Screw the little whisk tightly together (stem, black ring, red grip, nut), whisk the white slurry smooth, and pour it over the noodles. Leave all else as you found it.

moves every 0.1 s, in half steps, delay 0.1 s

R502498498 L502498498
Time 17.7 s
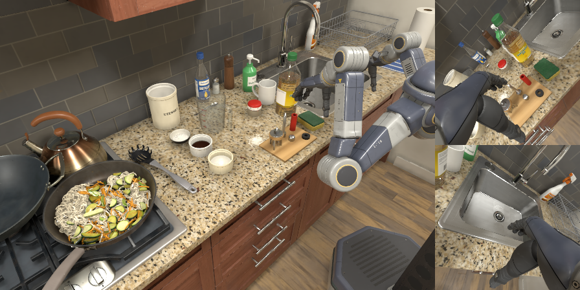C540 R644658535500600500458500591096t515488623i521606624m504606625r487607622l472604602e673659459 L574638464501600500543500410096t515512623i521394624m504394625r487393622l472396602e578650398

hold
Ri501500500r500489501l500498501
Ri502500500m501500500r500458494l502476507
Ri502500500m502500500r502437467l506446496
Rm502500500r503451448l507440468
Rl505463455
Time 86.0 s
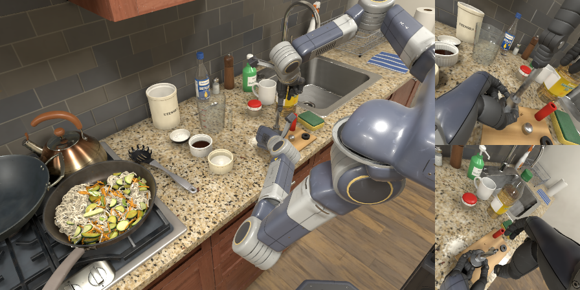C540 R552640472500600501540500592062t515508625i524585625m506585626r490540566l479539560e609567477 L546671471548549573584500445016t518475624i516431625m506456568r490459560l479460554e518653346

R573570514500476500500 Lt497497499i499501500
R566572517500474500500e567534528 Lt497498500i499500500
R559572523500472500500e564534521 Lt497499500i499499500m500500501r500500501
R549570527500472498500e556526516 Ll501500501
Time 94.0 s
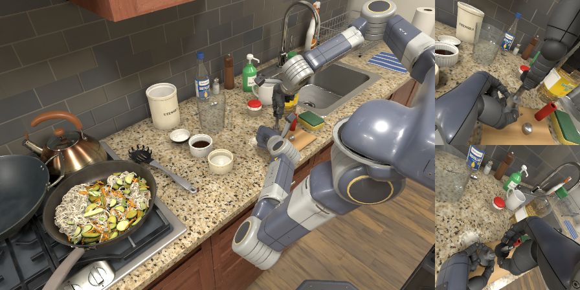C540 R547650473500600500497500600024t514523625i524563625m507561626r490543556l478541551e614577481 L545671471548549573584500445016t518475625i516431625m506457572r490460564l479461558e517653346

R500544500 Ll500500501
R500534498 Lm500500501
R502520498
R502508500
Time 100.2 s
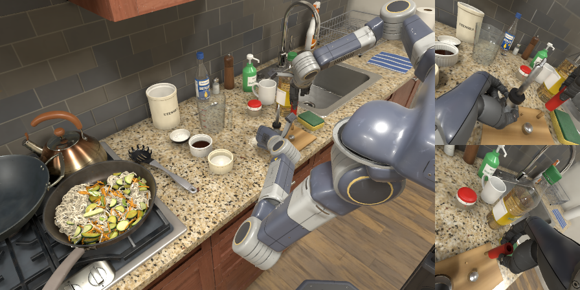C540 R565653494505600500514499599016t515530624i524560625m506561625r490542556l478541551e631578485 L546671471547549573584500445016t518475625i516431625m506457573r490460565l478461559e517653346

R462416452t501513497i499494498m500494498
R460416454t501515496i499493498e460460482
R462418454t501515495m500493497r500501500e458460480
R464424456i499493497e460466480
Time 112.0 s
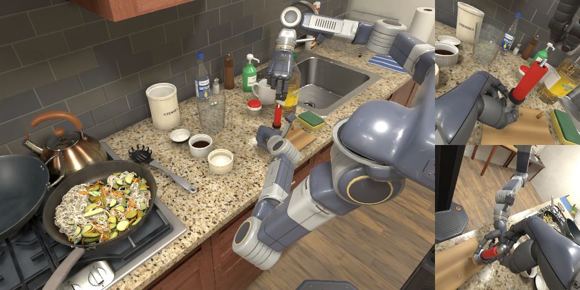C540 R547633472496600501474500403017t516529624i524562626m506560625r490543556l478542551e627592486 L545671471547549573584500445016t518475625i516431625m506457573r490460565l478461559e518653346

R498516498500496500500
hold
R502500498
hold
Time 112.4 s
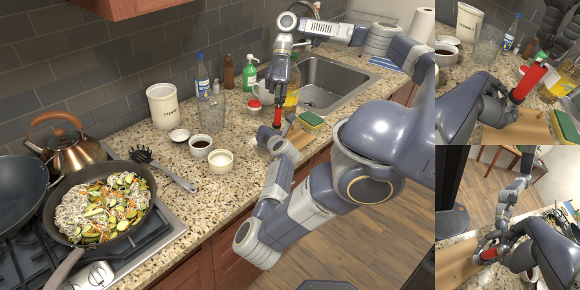C540 R547635472496600501478500403017t516529624i524562626m506560625r490543556l478542551e625593485 L545671471547549573584500445016t518475625i516431625m506457573r490460565l478461559e518653346

hold
R500500498
R498502498
R497504495
R498504498
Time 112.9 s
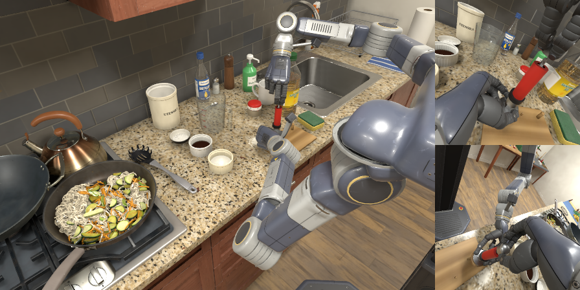C540 R546636471496600501477500403017t516529624i524562626m506560625r490543556l478542551e625593485 L545671471547549573584500445016t518475625i516431625m506457573r490460565l478461559e518653346

R500506498
R500508498
R500508498
R500508500
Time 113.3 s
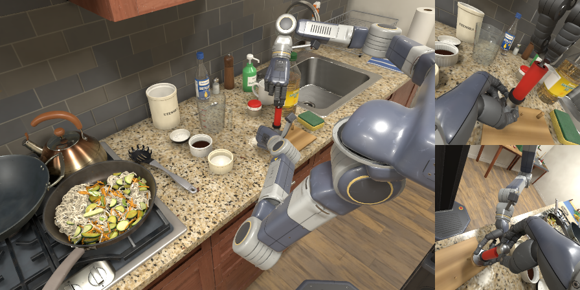C540 R546637471496600501477500403017t516529624i524562626m506560625r490543556l478542551e625594485 L545671471547549573584500445016t518475625i516431625m506457573r490460565l478461559e518653346

R502508498t502517495i498488496
Rt502516496
Ri498489497
hold
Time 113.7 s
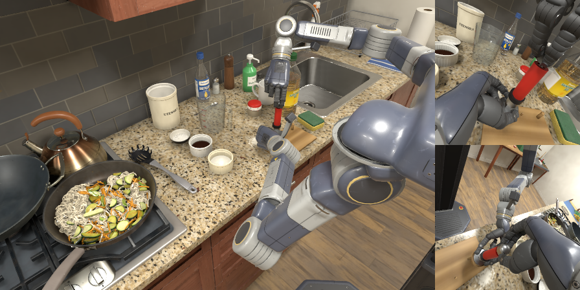C540 R546639471496600501477500403017t515529624i524561626m506560625r490543556l478542551e625595485 L545671471547549573584500445016t518475625i516431625m506457573r490460565l478461559e518653345

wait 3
R500500498
hold
hold
R500502498t503519494i498488496
R500506498500508500500t503521493i498487495m500493497
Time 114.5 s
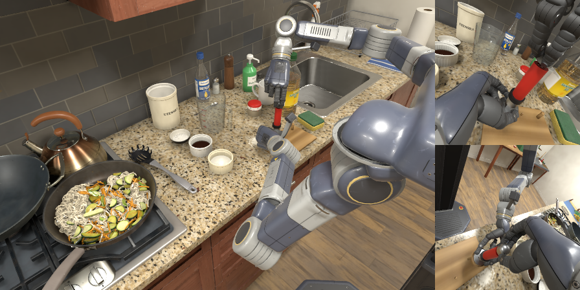C540 R546639471496600501477500403017t515529624i524561626m506560625r490543556l478542551e625595485 L545671471547549573584500445016t518475625i516431625m506457573r490460565l478461559e518653345

R500506498500544500500e542502506
R502500498500582500500t503522493
R502500498500600500500t504525491i497487495m499492497e590490505
R500500498500602502500t505528490i497485495m499491496
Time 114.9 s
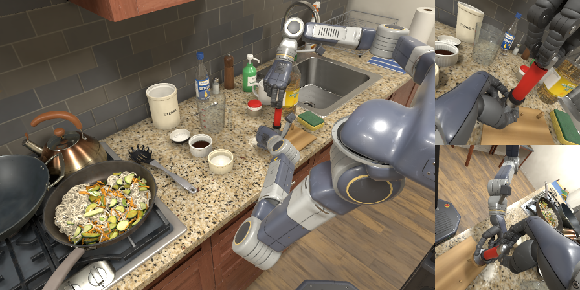C540 R546639471497600502447500415016t514529624i524560625m506560625r490543556l478542551e634595486 L545671471548549573584500445016t518475625i516431625m506457573r490460565l478461559e518653345

R500500498500592502500t506530488i497484494m499489495e561452497
R500500498500584502500t507530488m500489495e539426493
R500500498500578500500i497483493
R500500498500572500500
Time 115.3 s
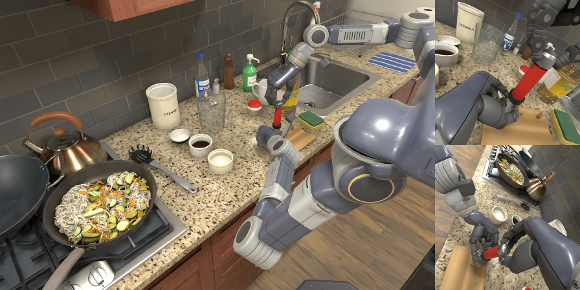C540 R546639472499600503405500470016t514530624i524561626m505560625r490543556l478542551e648585486 L546671471547549573584500445016t518475625i516431625m506457573r490460565l478461559e518653345

R500500498500570500500e491464495
R501500496500570500500e482498501
R500500498502574500500
R500500498502576500500
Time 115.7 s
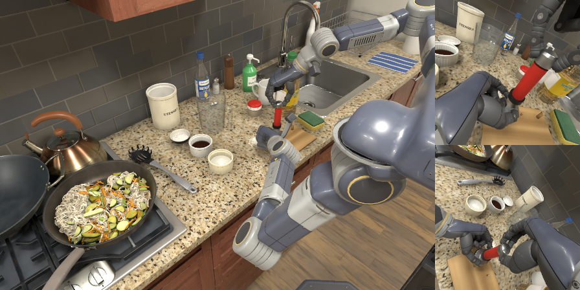C540 R546639472500600503403500523015t514530624i525561626m506560625r490543556l478542551e647576484 L545671471548549573584500445016t518475625i516431625m506457573r490460565l478461559e518653345

R500500498500586498500
R500500498500596498500e402480492
R498500498502602500500
R500500498502604500500e392498481
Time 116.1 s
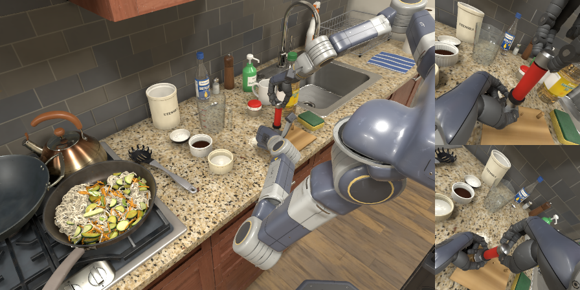C540 R546639472502600502436500577015t514530624i525561626m506560625r490543556l478542551e632572484 L545671471547549573584500445016t518475625i516431625m506457573r490460565l478461559e518653345

R500500498500604498500
R500500498500604498500e403508470
R502500498500594498500t508529488i495482493e420486464
R502500498500578498500e438478465
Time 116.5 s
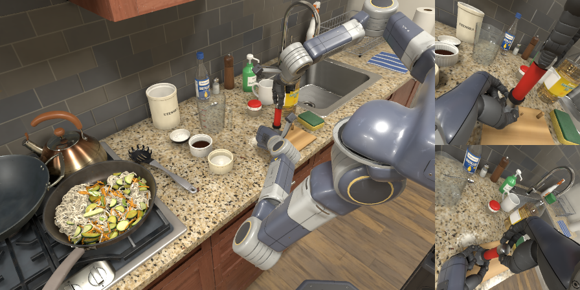C540 R547640472503600500509500600015t514530624i525561626m506560625r490543556l478542551e611573479 L545671471547549573584500445016t518475625i516431625m506457573r490460565l478461559e518653346

R500500498500550498500e459486474
R500500498500520500500
Rt503529488
hold
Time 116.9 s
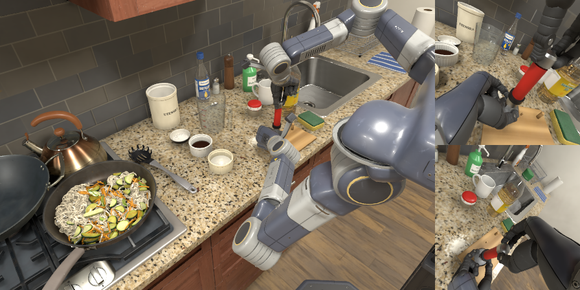C540 R547640471503600499547499588016t518530624i522562626m506559625r490543556l478542551e602570474 L545671471548549573584500445016t518475625i516431625m506457573r490460565l478461559e518653346

Rt501523492i499484494m500493497
R500500500500496500500t501511497i500492498m500497499
R500500500500492500500t500499500i499500500m500501500
R500502500500462500500t500498500i499502500m500502500
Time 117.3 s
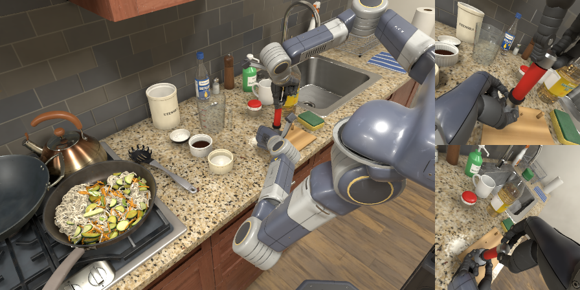C540 R547639471503600499546499589016t518529624i524562626m506559625r490543556l478542551e602570474 L545671471547549573584500445016t518475625i516431625m506457573r490460565l478461559e518653346

R498502500500424500500t500498500i499503500m500503500e550478517
R500500500500404502500t500497500i499503500m500504500
R502500500500400502500t499495500i500506499m500508500r500499502l500499501e587480525
R502500498498398500500t498496500i501504499m500507500r500498506l501498505e597506530
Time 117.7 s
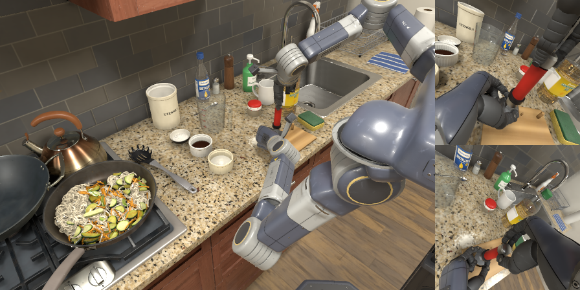C540 R546640472503600501499499600023t518526624i522566626m506563625r490543556l478542551e612566477 L545671471548549573584500445016t518475625i516431625m506457573r490460565l478461559e518653346

R500500498498398500500t498499500m500504500r500499505l500498504
R500500500500402502500t498501500i501500500r500499503l501498504e605548527
R502500500500406502500r500500502l501498503e600562520
R502500500500412500500r500500502l501499503
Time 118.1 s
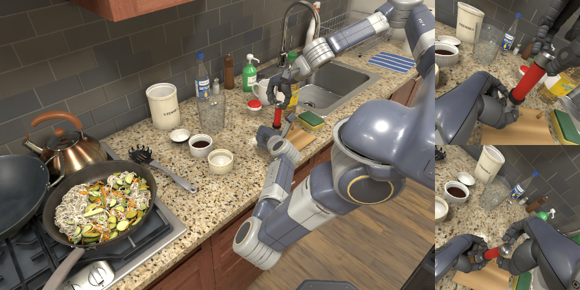C540 R546640472502600502429500571031t516524624i523570625m506569625r490541561l478540555e634570484 L545671471547549573584501445016t518475625i516431625m506457573r490460565l478461559e518653345

R500500500500422500500r500500502
R500500500498426502500r500500502
R500500500498428502500r500500502l500500501
R500500500500428500500r500500502l500500501e503550505
